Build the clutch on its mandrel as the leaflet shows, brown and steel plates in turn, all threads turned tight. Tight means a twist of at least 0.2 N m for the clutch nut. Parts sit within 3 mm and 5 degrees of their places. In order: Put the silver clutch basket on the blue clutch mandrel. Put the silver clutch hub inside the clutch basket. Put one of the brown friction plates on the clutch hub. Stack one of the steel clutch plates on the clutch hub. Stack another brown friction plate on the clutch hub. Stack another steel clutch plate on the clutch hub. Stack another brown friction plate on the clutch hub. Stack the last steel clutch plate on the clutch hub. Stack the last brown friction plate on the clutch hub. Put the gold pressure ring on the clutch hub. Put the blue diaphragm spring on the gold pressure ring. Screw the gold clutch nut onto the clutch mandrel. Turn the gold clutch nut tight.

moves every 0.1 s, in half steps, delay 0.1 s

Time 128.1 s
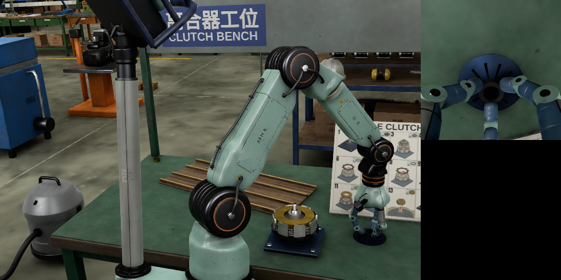C520 R601688556499600499466500594027t500480647i518511647m481511646e544563539

R501456498
R505438494
R511430488t500509496m510494495
R522428479t500510496i488492494m511493495
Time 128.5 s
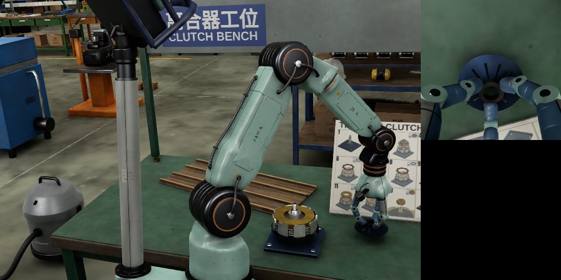C520 R602678555500600500466500594027t500480647i518511647m481511646e540559537

R533434467t500511495i487491493m512493494
R548442454t500512495i486491493m513492494
R559448442
R567450435
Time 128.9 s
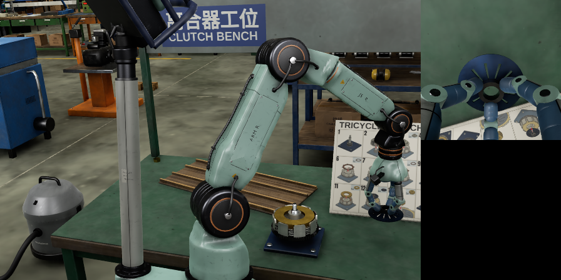C520 R611664546500600500466500594026t500480647i518511647m481511646e537556532

R567452435
R561456440
R552462449
R537474463
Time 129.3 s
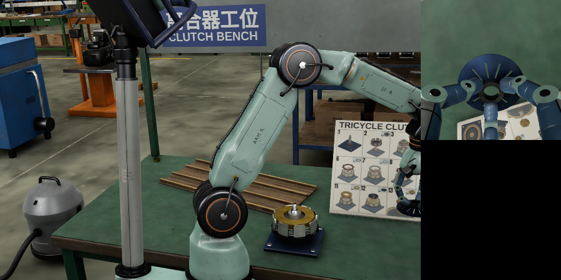C520 R623655534499600500466500594026t500480647i518511647m481511646e544558527

R522484476
R510492490
hold
hold
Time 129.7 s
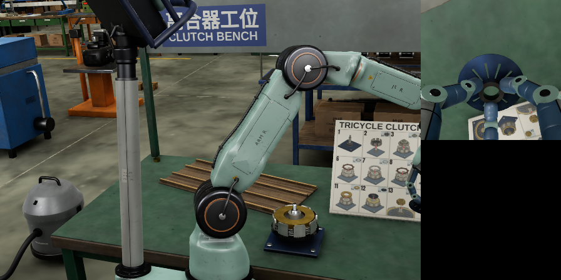C520 R629651528499600499466500594026t500480647i518511647m481511646e547560525

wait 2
B500502500
B500507500
B500513500
B500519500
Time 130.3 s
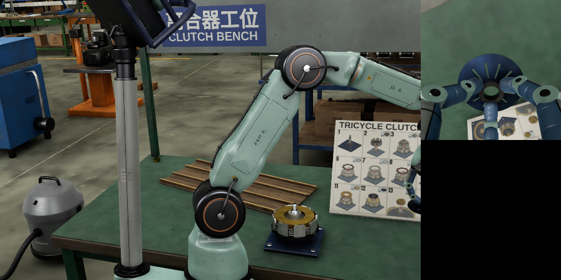C520 R627651529499600499466500594026t500480647i518511647m481511646e546560525

B500524500
R499498502501500498500 B500528500
B500531500
B500534500
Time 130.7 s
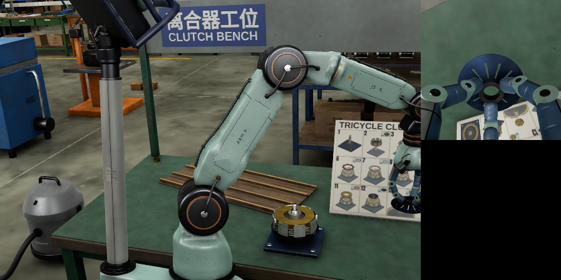C520 R617651533500600500466500594026t500480647i518511647m481511646e536560529

B500535500
B500535499
R501500498 B500535499
B500535500
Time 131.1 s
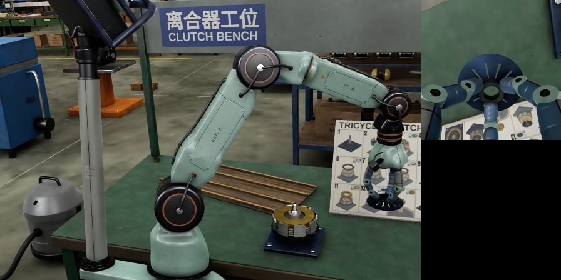C520 R603651538500600500466500594026t500480647i518511647m481511646e522560534

B500533500
B500530500
Ri487490493m513493494 B500526500
B500522500
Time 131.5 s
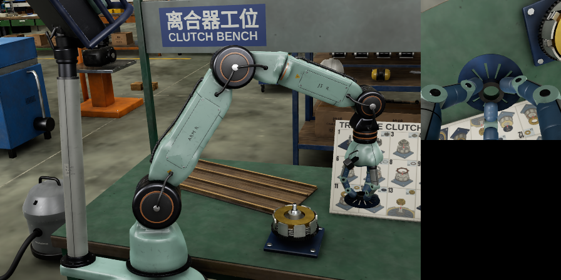C520 R589651543500600500466500594026t500480647i518511647m481511646e509560539

B500517500
B500512500
B500507500
hold
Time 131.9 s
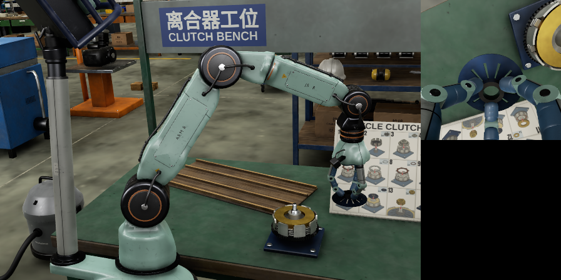C520 R583651545500600500466500594026t500480647i518510647m481512646e501560542

hold
B500501500
B500503500
B500504500
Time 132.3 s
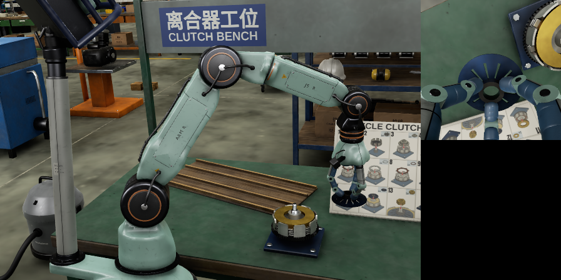C520 R583651545500600500466500594026t500480647i518510647m481512646e500560542

B500505500
B500506500
Ri486491493m512492494 B500506500
B500507500
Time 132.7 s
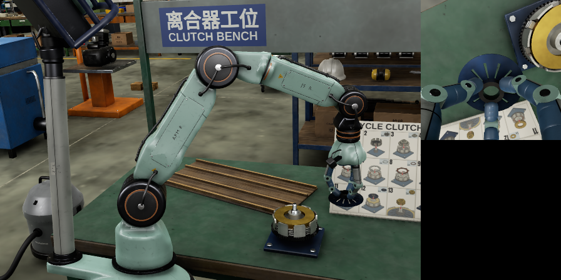C520 R581651546500600500466500594026t500480647i518510647m481512646e498560543

B500508500
B500508500
B500508500
B500509500
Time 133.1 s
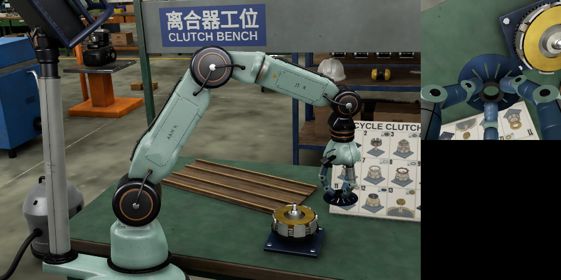C520 R577651547500600500466500594026t500480647i518510647m481511646e495560544

B500510500
B500511500
B499511500
B499510500
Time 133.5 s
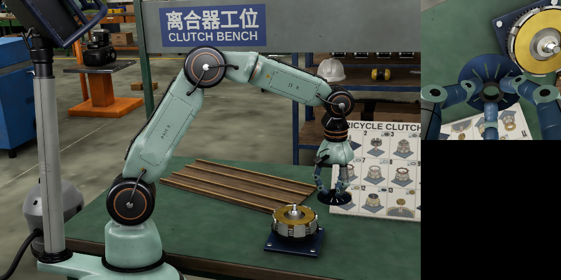C520 R573651549500600500466500594026t500480647i518510647m481511646e491560545

B500510500
B501511500
B500511500
B500510500
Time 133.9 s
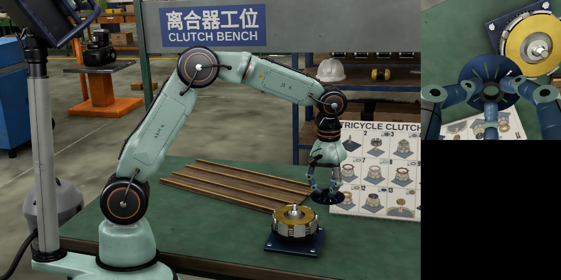C520 R569651550500600500466500594026t500480647i518510647m481511646e487560547

B500510500
B500510499
B500510499
B500510500
